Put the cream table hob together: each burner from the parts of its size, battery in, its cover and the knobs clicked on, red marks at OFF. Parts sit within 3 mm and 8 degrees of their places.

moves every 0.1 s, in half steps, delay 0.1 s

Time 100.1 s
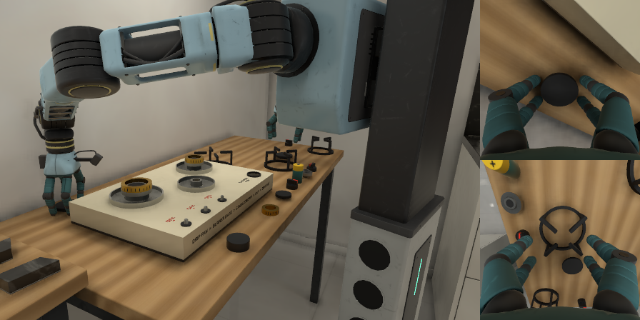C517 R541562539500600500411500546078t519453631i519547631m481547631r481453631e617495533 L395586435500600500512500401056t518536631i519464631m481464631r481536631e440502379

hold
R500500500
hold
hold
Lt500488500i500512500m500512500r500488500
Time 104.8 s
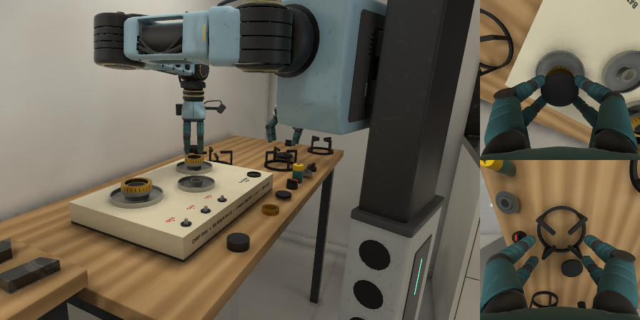C517 R540567540500600500411500545069t519458631i519542631m481542631r481457631e615497534 L468561481500600500512500401039t519527630i519472631m481472631r481527631e444494409

R497544500t500505500i500494500m500494500r500506500 L502522499
R500526497t500499500i500502500m500502500r500499500 L500512497
Ri500506500
Rm500505500
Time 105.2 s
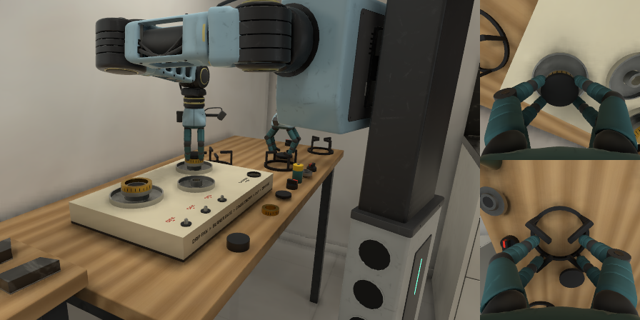C517 R540575540500600500411500545060t519461631i519537631m481537631r481463631e613498534 L468564481500600500512500401039t519527630i519472631m481472631r481527631e444495409

Li501527490m501528489r501474491
hold
L500500497
hold
Rt500506500i500494500m500494500r500506500 Lt499488497i501521494m501521493r501480494
Rt500512500i500488500m500488500r500512500 Lt500496499i500507498m500507498r500493498
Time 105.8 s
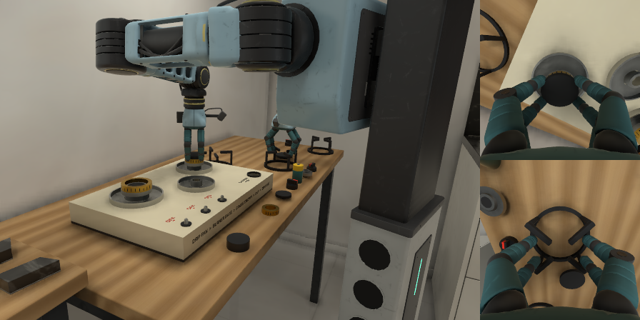C517 R540575540500600500411500545063t519461631i519539631m481540631r481461631e613498534 L468565481500600500512500401039t519527630i519472631m481472631r481527631e444495409

Rt500512500i500488500m500488500r500512500 Lt500501500i500499500m500499500r500501500
Rt500501500i500499500m500499500r500501500 Lt500503500i500497500m500497500r500503500
Rt500506499i500489498m500489498r500510498 Lt500504500i500495500m500496500r500505500
Rt500514496i500477494m500477494r500522494 Lt500517500i500483500m500483500r500517500
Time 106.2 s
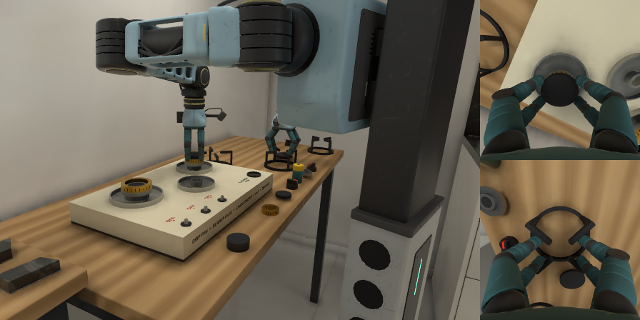C517 R540575540500600500411500545051t518467631i519534631m481534631r481467631e613498534 L468565481500600500512500401046t519531630i519469631m481469631r481531631e444495409

Rt500519495i500470491m500470491r500529491 Lt500520500i500481500m500480500r500520500
Lt499514500i500487500m500486500r500514500
Lt499505500m500495500r500506500
hold
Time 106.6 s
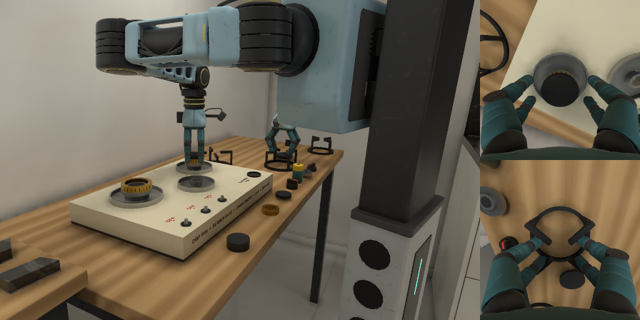C517 R540575540500600500411500545046t518469630i519531631m481532631r481469631e613498534 L468565481500600500512500401080t518549631i519452631m481452631r481548631e444495409

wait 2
L500494497t500499500
L499478496
L495460491
L488452474
L474454454
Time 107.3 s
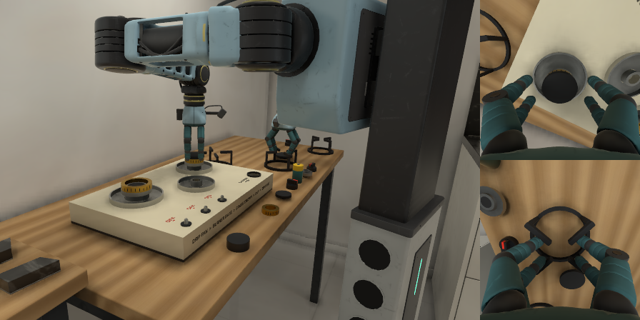C517 R540575540500600500411500545046t518469630i519531631m481532631r481469631e613498534 L467561480500600500512500401080t518548631i519452631m481452631r481548631e443493407

L458468426e478480426
R499494496 L444482402e477486399
R495478494 L435492386e481490383
R489460489 L433496380e490494376
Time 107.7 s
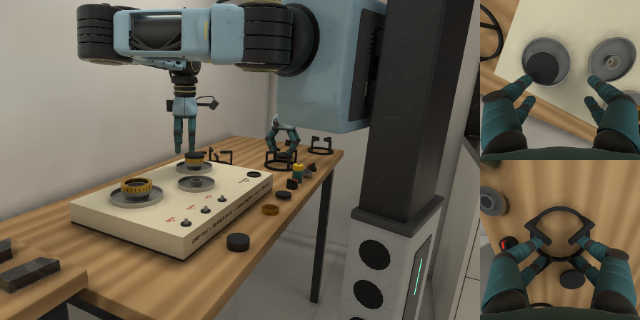C517 R540575540500600500411500545046t518469630i519531631m481532631r481469631e613498534 L460555468500600501512501401080t518548631i519452631m481452631r481548631e439490391

R469444473 L430496380
R447436455 L430496380
R425436436 L429496378
R412440426 L429496378
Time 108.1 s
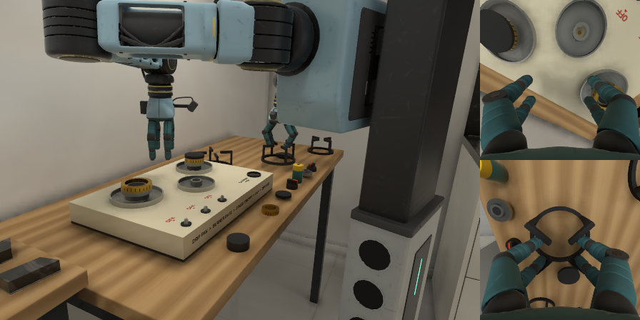C517 R534566535500600500411500545046t518469630i519531631m481532631r481469631e607497536 L448555448500600501512501401080t518548631i519452631m481452631r481548631e441490369

R406444421498502501500 L431496381
R406446421 L435496386
R406448418 L448496406
R406450418500500500500e378492499 L463498430
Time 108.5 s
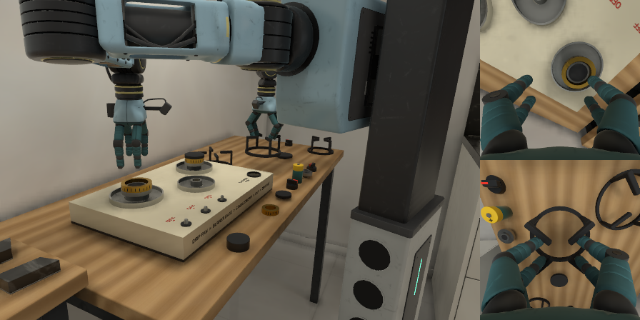C517 R517556522500600500411500546046t518469630i519531631m481532631r481469631e590498539 L436554428500600501512501401080t518548631i519452631m481452631r481548631e448490350

R404454418e380488492 L481498459
R404456418e380486482
R404458418498502501500e381488471 L498498494
R404460418e384488461 L502500499498500501500
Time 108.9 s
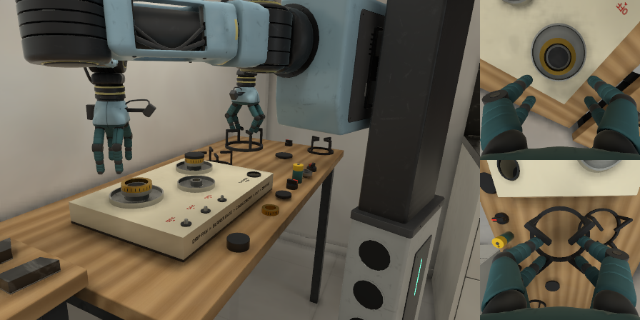C517 R500549508501600500411501546046t518469630i519531631m481532631r481469631e568496536 L432554421500600500512500401080t518548631i519452631m481452631r481548631e450491347

R404466418e388484453
R402476416 Le497500502
R402486416
R405494419
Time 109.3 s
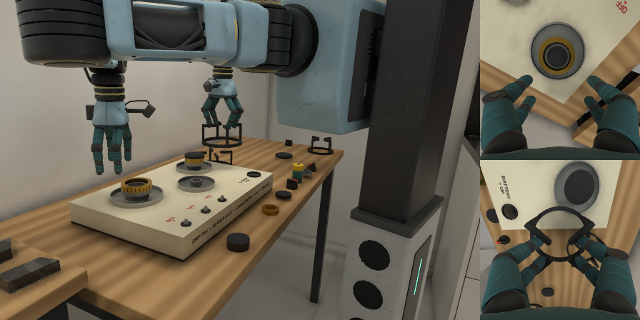C517 R482544494501600499412501547046t518469630i519531631m481532631r481469631e548493526 L432554421500600500512500401080t518548631i519452631m481452631r481548631e450491347

R422512432t501517496i499473492m499472492r499527492
R442528448i499473492m499472492r499527492
R467540470i499473492m499472492r499527492 L503496500
R485544487i499473492m499472492r499527492
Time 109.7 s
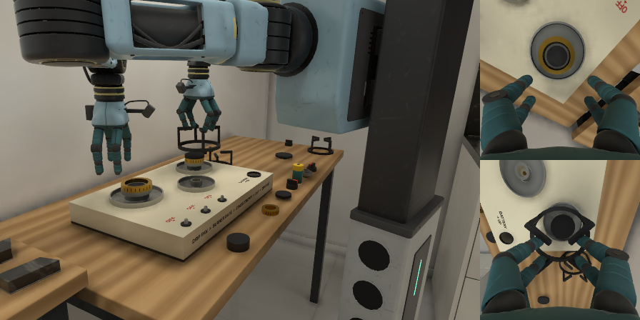C517 R469546482501600499412501547046t518469630i519531631m481532631r481469631e537495516 L432554421500600500512500401080t518548631i519452631m481452631r481548631e450490347

R496532498i499473492m499472492r499527492
Ri499473492m499472492r499527492
Ri499473492m499472492r499527492
Ri498473492m498472492r498527492
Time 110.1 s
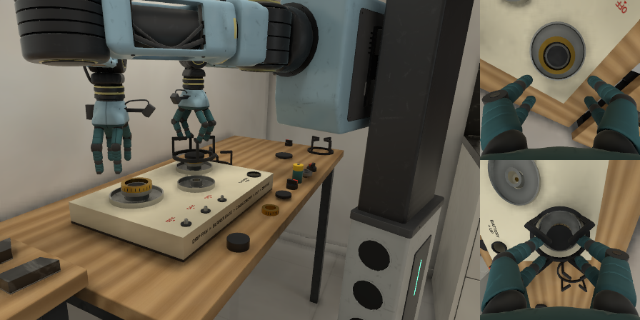C517 R467552481500600499411501546046t518469630i519531631m481532631r481469631e536497515 L432554421500600500512500401080t518548631i519452631m481452631r481548631e450490347

Ri498473491m498472491r498527491
Ri498473491m498472491r498527491
Ri498473492m498472492r498527492
Ri498473492m498472492r498527492
Ri498473492m498472492r498527492
Ri498473492m498472492r498527492
Ri498473492m498472492r498527492
Ri498473492m498472492r498527492
R506496501i498473491m498472491r498527491 L506498501
Ri498473491m498472491r498527491
Ri498473492m498472492r498527492
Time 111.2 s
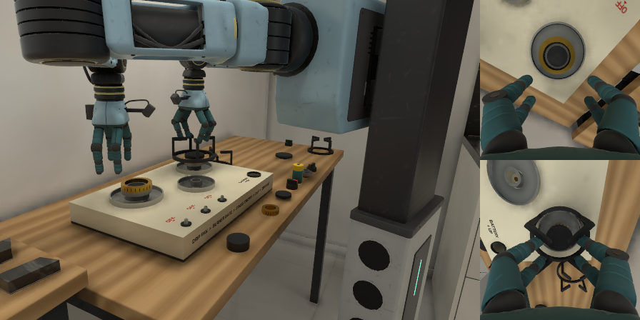C517 R468552481500600499411500546046t518469630i519531631m481531631r481469631e537497516 L432554421500600500512500401080t518548631i519452631m481452631r481548631e450490347

Ri498473492m498472492r498527492
Ri498473491m498472491r498527491 L503498500
Ri498473491m498472491r498527491
Ri498473491m498472491r498527491
R503506500500502500500i498473491m498472491r498527491
R503522500i498473492m498472492r498527492
R502532499i498473491m498472491r498527491
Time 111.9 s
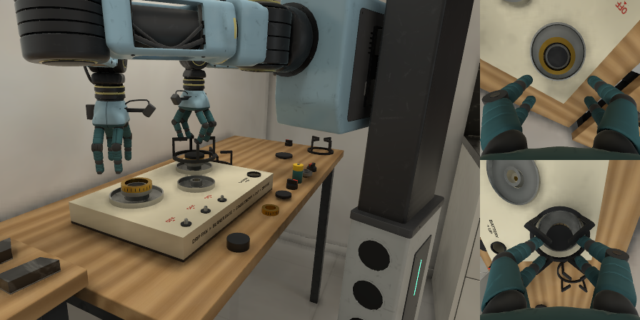C517 R468553481500600499412501547046t518469630i519531631m481531631r481469631e537498515 L432554421500600500512500401080t518548631i519452631m481452631r481548631e450490347

R503534498i498473491m498472491r498527491
R503530498i498473491m498472491r498527491
R504526499i498473491m498472491r498527491
R503518500i498473491m498472491r498527491
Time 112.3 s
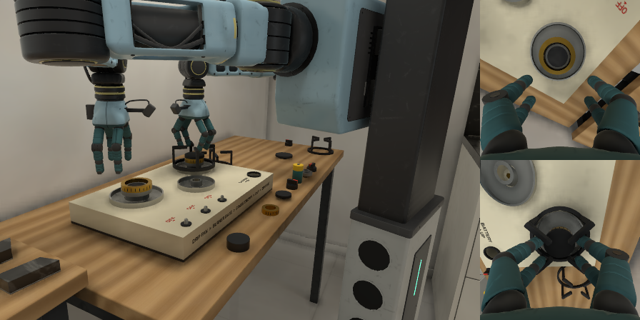C517 R468559481500600499412501547046t518469630i519531631m481531631r481469631e536501515 L432554421500600500512500401080t518548631i519452631m481452631r481548631e450490347

R503510500i498473491m498472491r498527491
Ri498473491m498472491r498527491
Ri498473492m498472492r498527492
Ri497473492m497473492r497527492
Ri497473492m497473492r497527492
